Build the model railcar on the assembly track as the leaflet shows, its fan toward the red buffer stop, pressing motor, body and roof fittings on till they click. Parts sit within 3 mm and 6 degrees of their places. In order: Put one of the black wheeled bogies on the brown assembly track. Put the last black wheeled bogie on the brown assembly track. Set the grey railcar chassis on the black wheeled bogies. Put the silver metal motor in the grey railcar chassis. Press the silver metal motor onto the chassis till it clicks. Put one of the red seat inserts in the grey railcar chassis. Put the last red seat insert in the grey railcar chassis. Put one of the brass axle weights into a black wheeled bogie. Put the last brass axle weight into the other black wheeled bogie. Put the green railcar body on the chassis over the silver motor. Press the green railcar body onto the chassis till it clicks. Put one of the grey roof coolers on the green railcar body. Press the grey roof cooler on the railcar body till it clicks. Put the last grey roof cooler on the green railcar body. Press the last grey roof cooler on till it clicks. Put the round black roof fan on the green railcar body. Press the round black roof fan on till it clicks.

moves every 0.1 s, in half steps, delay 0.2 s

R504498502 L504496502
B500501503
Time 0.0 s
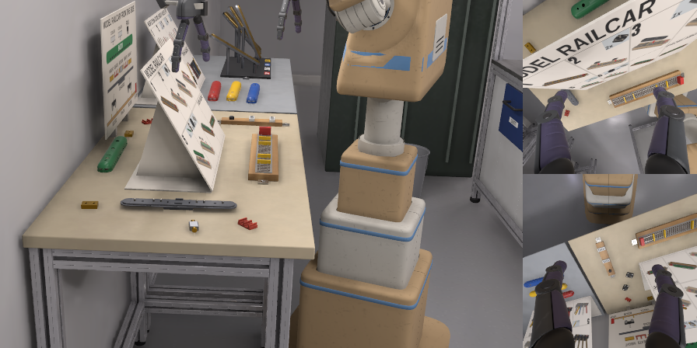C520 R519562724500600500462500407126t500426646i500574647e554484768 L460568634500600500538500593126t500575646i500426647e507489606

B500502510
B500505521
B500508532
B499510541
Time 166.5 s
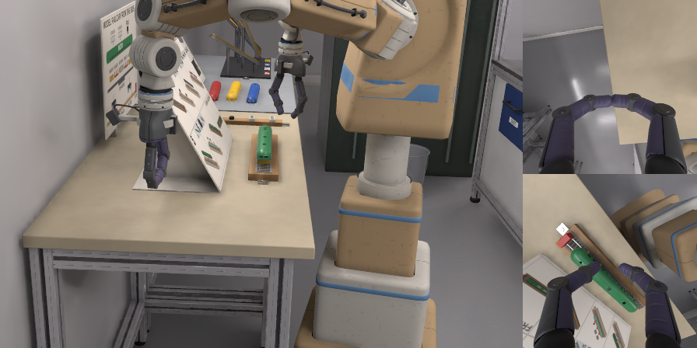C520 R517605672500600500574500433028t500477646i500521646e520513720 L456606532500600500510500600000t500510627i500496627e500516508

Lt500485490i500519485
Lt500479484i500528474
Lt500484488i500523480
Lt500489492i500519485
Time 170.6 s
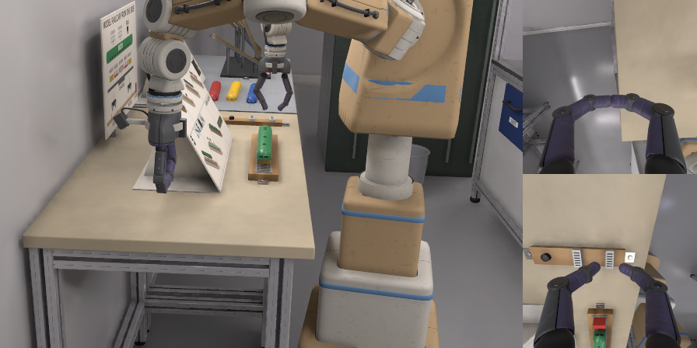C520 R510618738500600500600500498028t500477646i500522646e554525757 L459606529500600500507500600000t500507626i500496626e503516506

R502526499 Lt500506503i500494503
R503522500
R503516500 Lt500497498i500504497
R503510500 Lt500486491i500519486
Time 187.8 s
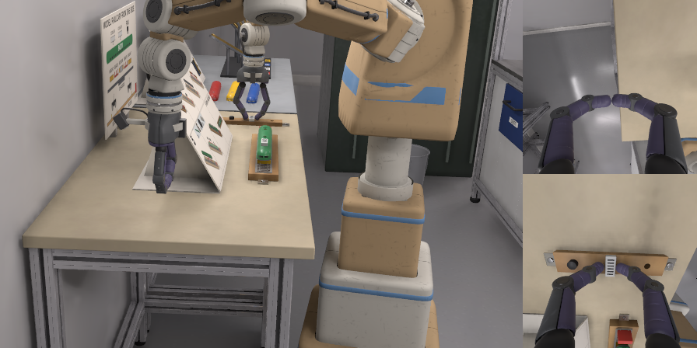C520 R494626737500600500600500499016t500483646i500516647e540528750 L459606529500600500507500600000t500509626i500496626e503516506

Rt500504498i500495498 Lt500492495i500514490
Rt500506497i500489496 Lt500496497i500509493
Lt500500499i500503497
Rt500506497 Lt500504502i500497501
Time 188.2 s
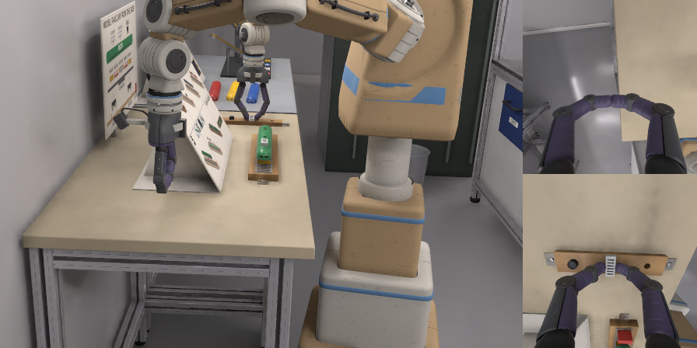C520 R494626737500600500600500499013t500486647i500516647e540528750 L459606529500600500507500600000t500507626i500496626e503516506

Lt500506503i500494503
hold
Rt500507498 Lt500496498i500505497
Lt500486491i500519486
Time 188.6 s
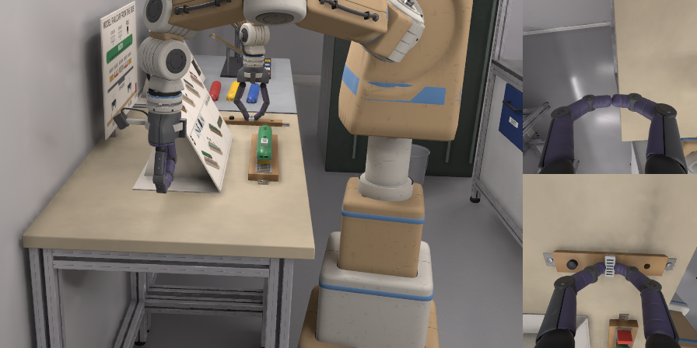C520 R495626737500600500600500499011t500486646i500514646e540528750 L459606529500600500507500600000t500511627i500494627e503516505

Lt500479484i500528475
Lt500484489i500522481
R504492502 Lt500489493i500518486
R504480499 Lt500493495i500514490
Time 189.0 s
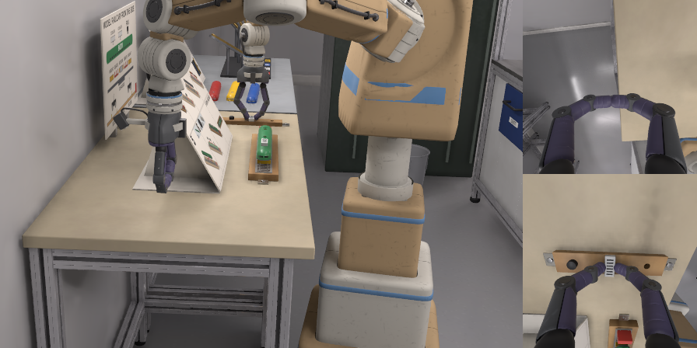C520 R495626737500600500600500499011t500486646i500514646e540528750 L459606529500600500507500600000t500508625i500496626e503516506

R504464486 Lt500497497i500509494
R505454468 Lt500501500i500503498
R510452439 Lt500504502i500497502
R512458409 Lt500505503i500494503
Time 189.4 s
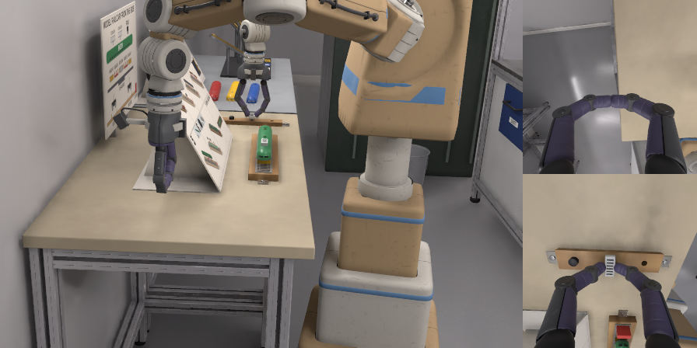C520 R495622737500600500600500499011t500486646i500514647e541526750 L459606529500600500507500600000t500508626i500496626e503516506

R516464388502502499500 Lt500504502i500494503
R517470380 Lt500496498i500505497
R517472377499500498500e449480449 Lt500486491i500519486
R516474375e446478438 Lt500479485i500528475
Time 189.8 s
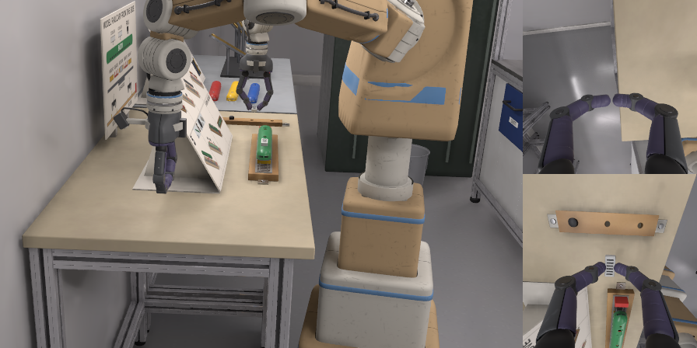C520 R497614719499600500600501498011t500486646i500514647e538522747 L459606529500600500507500600004t500513628i500492628e503516506

R516478372e444468422 Lt500484488i500523480
R518484371e444470409 Lt500489492i500519485
R519490375e448484406 Lt500493495i500514490
R518496381e454498406 Lt500496497i500509493
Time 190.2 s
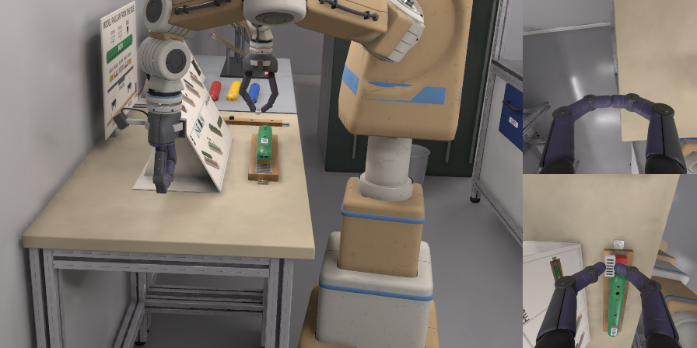C520 R499609693500600500600500498011t500486646i500514647e526517733 L459606529500600500507500600000t500507626i500496626e503516506

R516500391 Lt500500499i500503498
R513504410 Lt500504502i500497501
R512506437 Lt500506503i500494503
R507504461 Li500494503
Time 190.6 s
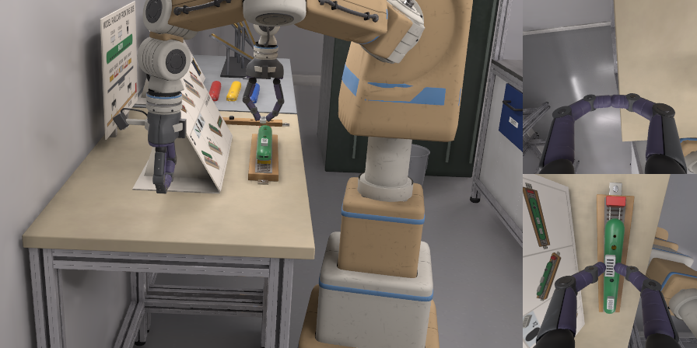C520 R502608667500600501600500498011t500486646i500514647e516515713 L459606529500600500507500600000t500508626i500496626e503516506

R505502483 Lt500497498i500505497
R502500496 Lt500486491i500519486
Lt500479485i500528475
Lt500484489i500522481
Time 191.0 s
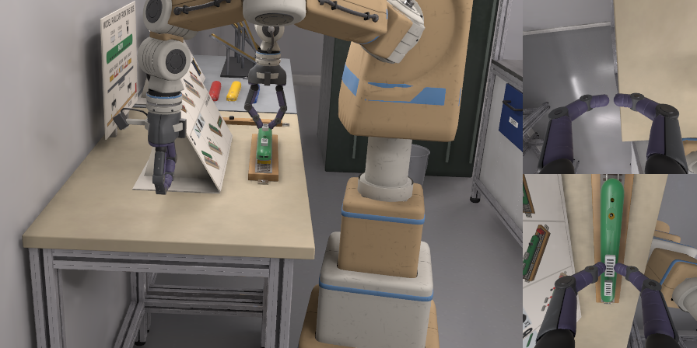C520 R504609657500600500600500498011t500486646i500514647e513516705 L459606529500600500507500600004t500513628i500492628e503516506

Lt500488493i500518486
Lt500492495i500514490
Lt500496497i500509494
R504498505 Lt500500499i500504498
Lt500504502i500498501
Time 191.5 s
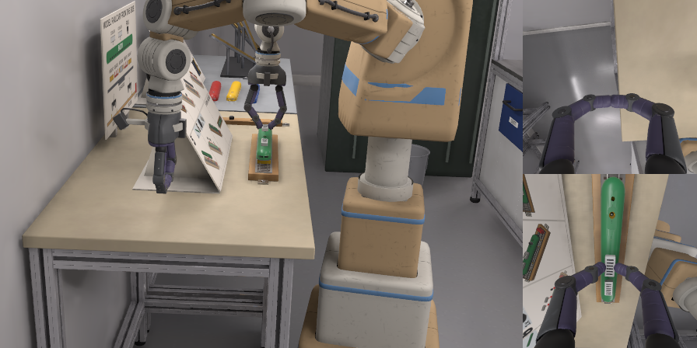C520 R503610657500600500600500498011t500486646i500514647e513516705 L459606529500600500507500600000t500507626i500496626e503516506

Lt500506503i500494503
hold
Lt500497498i500504497
R501500502 Lt500486491i500519486
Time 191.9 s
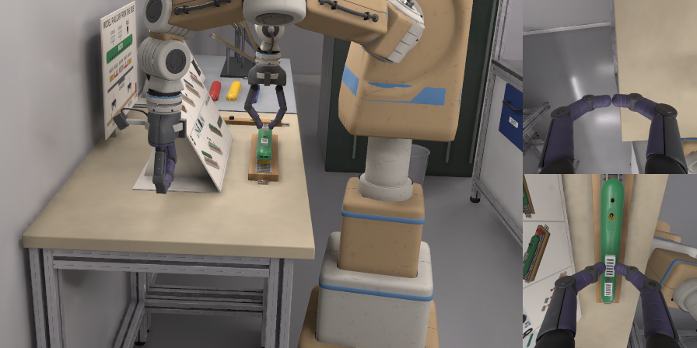C520 R504610658500600500600500498011t500486646i500514647e514516705 L459606529500600500507500600002t500512628i500493628e503516506

R501508502 Lt500479484i500528475
R501514502500502500500 Lt500484489i500522481
R503514500 Lt500489493i500518486
R503510500 Lt500492495i500514490
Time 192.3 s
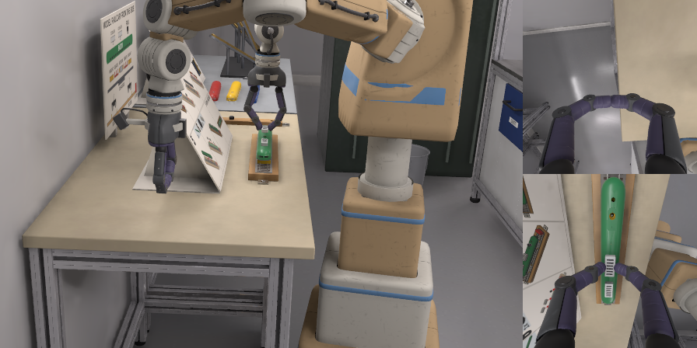C520 R503611658500600500600500498011t500486646i500514647e513517705 L459606529500600500507500600000t500507625i500496626e503516506

R504508502 Lt500496497i500509494
R504508502 Lt500500499i500504498
Lt500504502i500498501
Lt500506503i500494503
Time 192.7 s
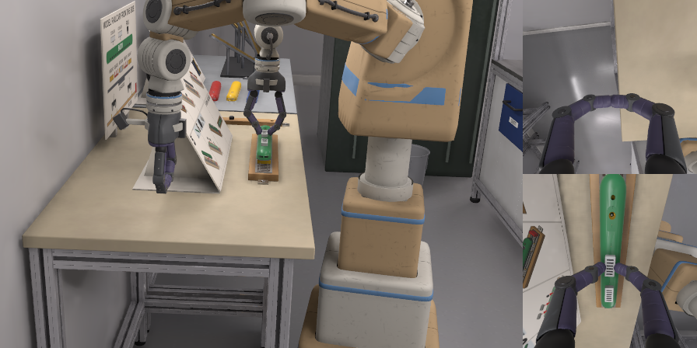C520 R503614658500600500600500497011t500486646i500514647e513519705 L459606529500600500507500600000t500508626i500496626e503516506

hold
Lt500497498i500504497
Rt500504498i500494497 Lt500486491i500519486
Rt500501500i500498500 Lt500479484i500528475
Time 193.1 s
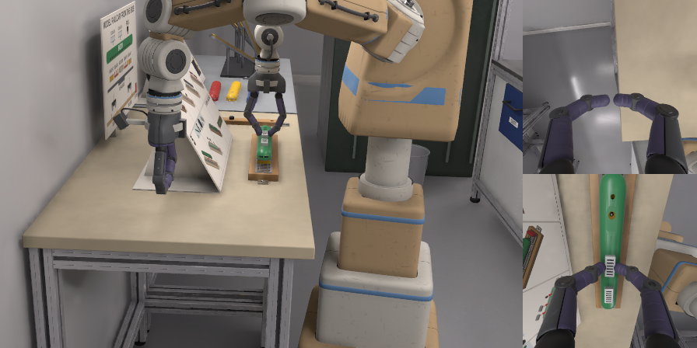C520 R503614658500600500600500497011t500486646i500514647e513520704 L459606529500600500507500600005t500513628i500492629e503516506

Rt500498500i500501500 Lt500484489i500522481
Rt500496500i500504500 Lt500488493i500518486
Rt500493500i500507500 Lt500492495i500514490
Ri500507500 Lt500496497i500509494
Ri500504500 Lt500500499i500504498
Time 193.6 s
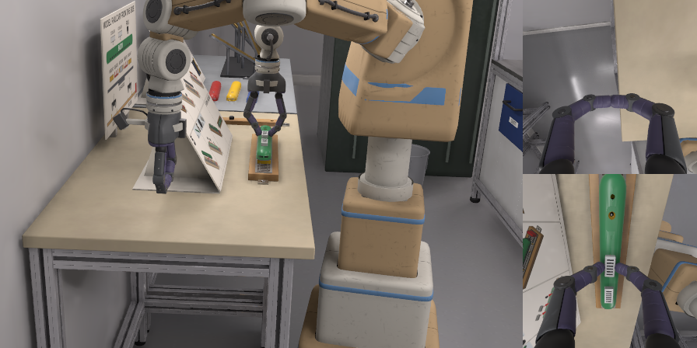C520 R503614658500600500600500497015t500484646i500516647e513520705 L459606529500600500507500600000t500507626i500496626e503516506

Lt500504502i500498501
Lt500506503i500494503
hold
Lt500497498i500504497
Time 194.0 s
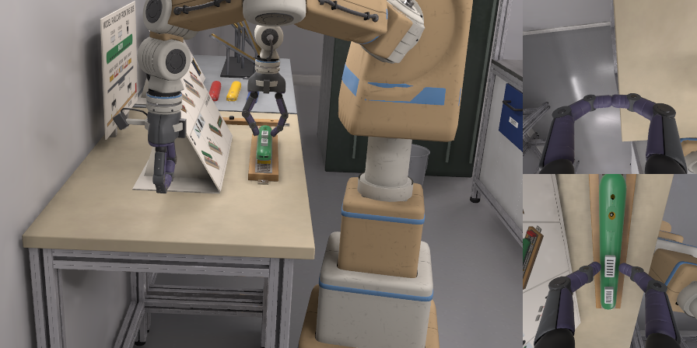C520 R503614658500600500600500497027t500478646i500521647e513520704 L459606529500600500507500600000t500509626i500496626e503516506

Lt500486491i500519486
Lt500479484i500528475
Lt500484489i500522482
R501496502 Lt500489493i500518486
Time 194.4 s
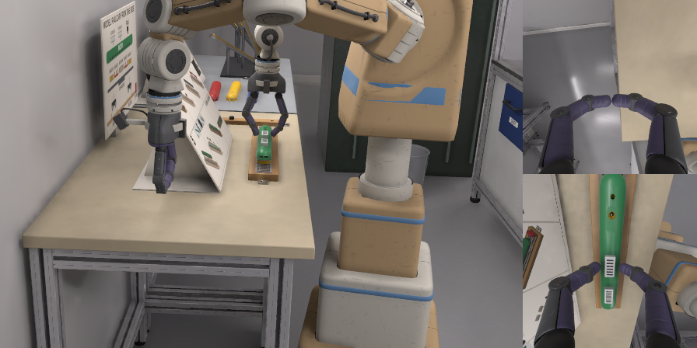C520 R503614658500600500600500497027t500478646i500521647e513520704 L459606529500600500507500600000t500509626i500496626e503516506

R501488502 Lt500493495i500514490
R502482503 Lt500497497i500508494
R504482502 Lt500501500i500503498
R504486502 Lt500504502i500497502
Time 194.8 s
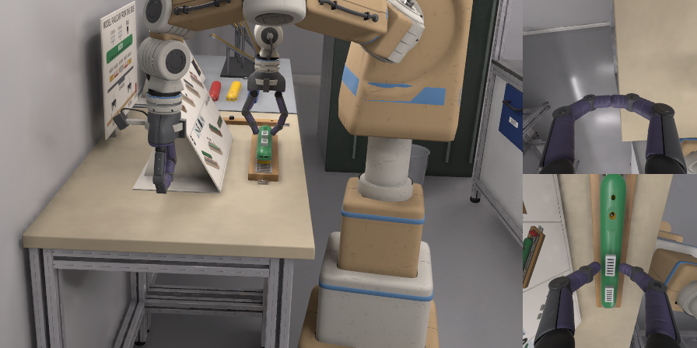C520 R503613658500600500600500497027t500478646i500521647e513519705 L459606529500600500507500600000t500507626i500496626e503516506

Lt500505503i500494503
Li500494503
Lt500496498i500505497
Lt500486491i500519486
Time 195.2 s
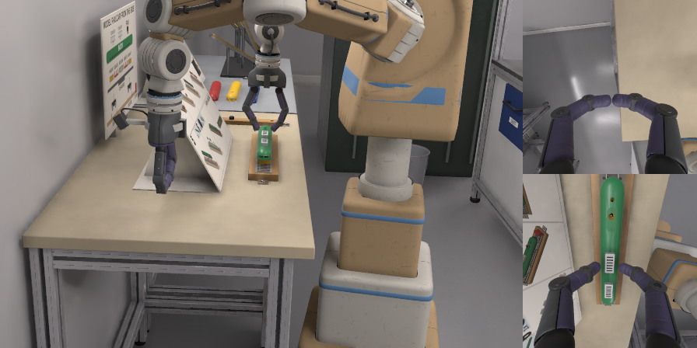C520 R504611658500600500600500497027t500478646i500521647e513518705 L459606529500600500507500600002t500512628i500493628e503516506

Lt500479485i500528475
Rt500506500i500495500 Lt500484488i500523480
Lt500489492i500518485
Rt500506500i500495500 Lt500493495i500514490
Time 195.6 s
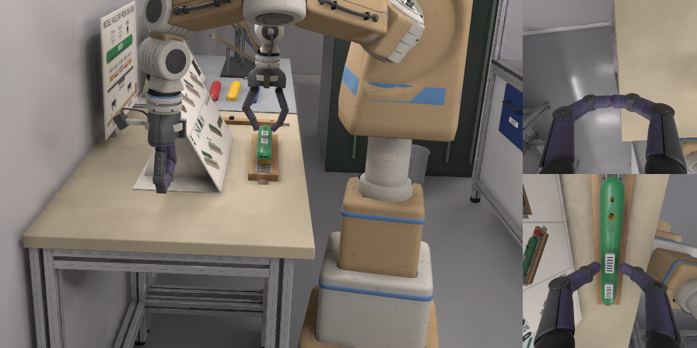C520 R504611658500600500600500497027t500478646i500521647e513518705 L459606529500600500507500600000t500507625i500496626e503516506

Rt500506500i500495500 Lt500496497i500509493
Rt500506500i500495500 Lt500500499i500503498
Rt500506500i500495500 Lt500504502i500497501
Rt500506500i500495500 Lt500506503i500494503
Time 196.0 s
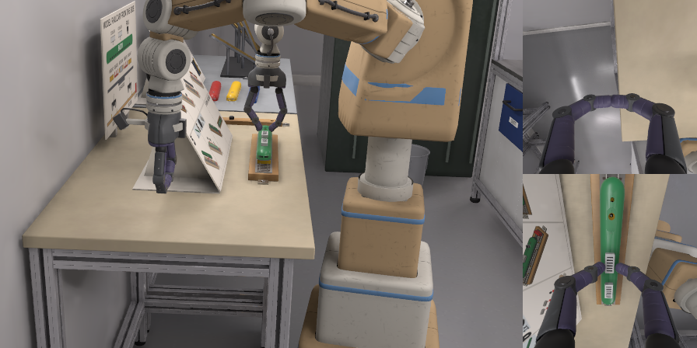C520 R504611658500600500600500497013t500486646i500515647e513518705 L459606529500600500507500600000t500508626i500496626e503516506

Rt500506500i500495500 Li500494503
Ri500494500 Lt500497498i500505497
Ri500494500 Lt500486491i500519486
Rt500503498i500496498 Lt500479485i500528475
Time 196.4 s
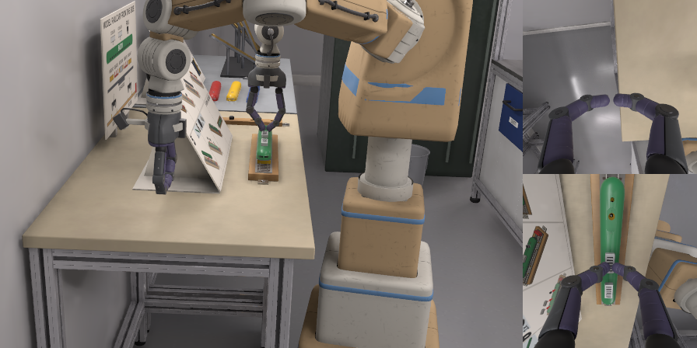C520 R504611658500600500600500497000t500494646i500510647e513518705 L459606529500600500507500600005t500513628i500491629e503516506

R502502503t500512494i500484492 Lt500484489i500522481
R502506503t500505498i500494497 Lt500488493i500518486
R503510500 Lt500492495i500514490
R503512500 Lt500496497i500509494
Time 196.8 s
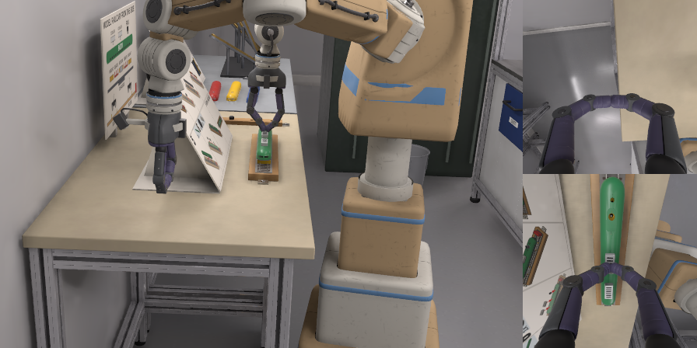C520 R504612658500600500600500497000t500495646i500507646e513518705 L459606529500600500507500600000t500507625i500496626e503516506

R503514500t500512494i500482491 Lt500500499i500504498
R503518500t500525485i500464476 Lt500504502i500498501
R503518500t500534474i500452458 Lt500506503i500494503
R506518501
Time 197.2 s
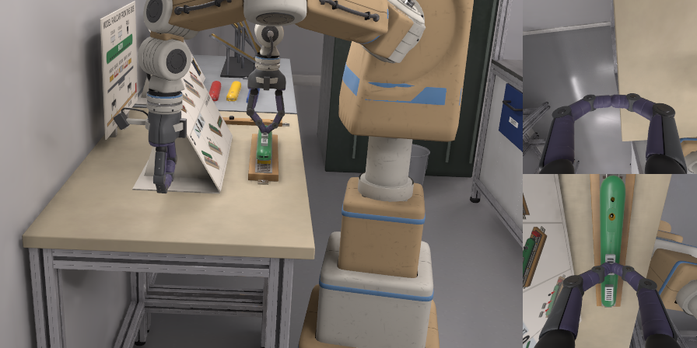C520 R503612658500600500600500497000t500496645i500507646e513519705 L459606529500600500507500600000t500509626i500496626e503516506

Ri500453460 Lt500497498i500504497
Lt500486491i500519486
Lt500479484i500528475
Lt500484489i500522481
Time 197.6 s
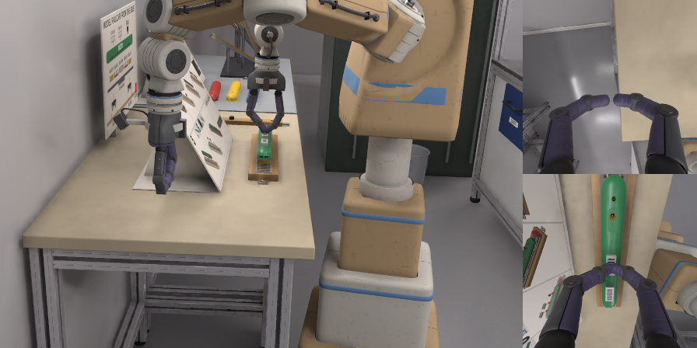C520 R503613658500600500600500497000t500498644i500507645e513519705 L459606529500600500507500600000t500511627i500494627e503516506

R506512501t500531477i500454462 Lt500489493i500518486
R506498501t500517488i500468479 Lt500492495i500514490
R505482503t500494499i500496497 Lt500496497i500509494
R503466508t500481502i500514501 Lt500500499i500503498
R499462518t500482502i500516502 Lt500504502i500498501
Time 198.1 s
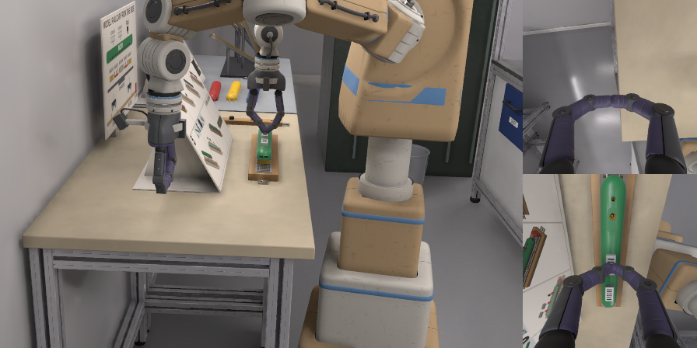C520 R503612658500600500600500497000t500497644i500507645e513519705 L458606529500600500507500600000t500507626i500496626e503516506

R491470543 Lt500506503i500494503
R482482570i500508501e521484555
R475494597e527492570 Lt500497498i500504497
R468504612e531500575 Lt500486491i500519486
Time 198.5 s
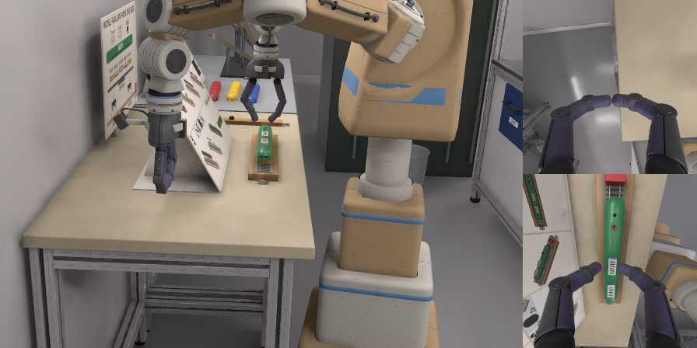C520 R502606664500600500600500497026t500478646i500520647e515515710 L459606529500600500507500600002t500512628i500493628e503516506

R468508617 Lt500479484i500528475
R466508619 Lt500484489i500522481
R468510617 Lt500488493i500518486
R468514620 Lt500492495i500514490
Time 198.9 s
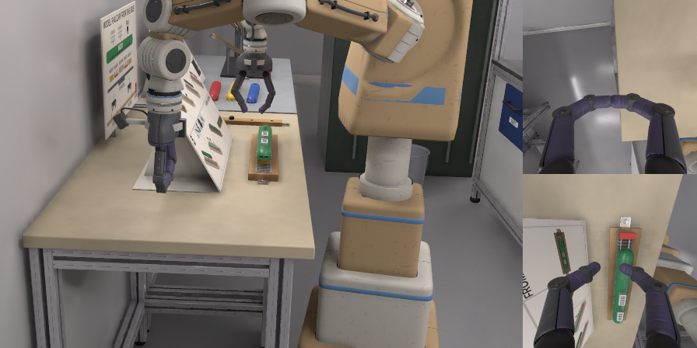C520 R495607687501600499600499497028t500478646i500522647e522514726 L459606529500600500507500600000t500508625i500496626e503516506

R467518623 Lt500496498i500509494
R468522620 Lt500500499i500504498
R468524617 Lt500504502i500498501
R470526608502498503500 Lt500506503i500494503
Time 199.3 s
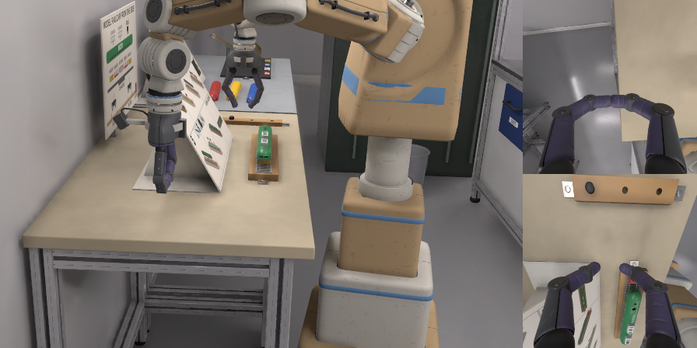C520 R487611712501600499600499497028t500478646i500522647e529517737 L459606529500600500507500600000t500507626i500496626e504516505

R474524590
R479520570 Lt500497498i500504497
R488514546e492528499 Lt500486491i500519486
R494510525 Lt500479484i500528475
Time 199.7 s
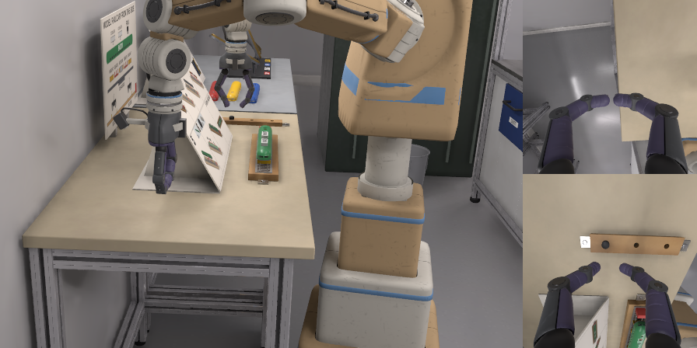C520 R481616734500600500600500498028t500478646i500522647e531522740 L459606529500600500507500600005t500513629i500492629e504516505

R500504510 Lt500484489i500523481
Lt500489493i500519486
Lt500492495i500514490
Lt500496497i500509493
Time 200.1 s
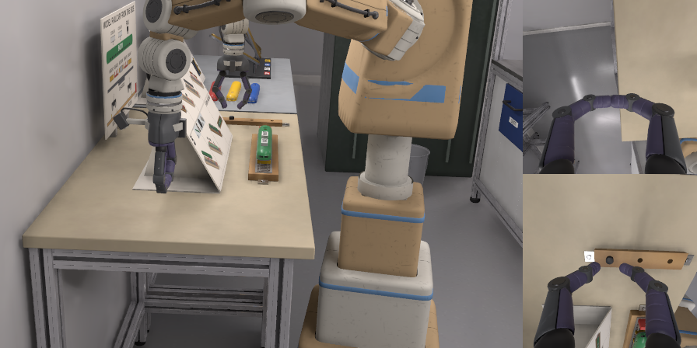C520 R480618739500600500600500498028t500478646i500522647e530525741 L459606529500600500507500600000t500507626i500496626e503516505

Lt500500499i500503497
R503498500 Lt500504502i500497501
R503498498 Lt500506503i500494503
Li500494503
Lt500497498i500505497
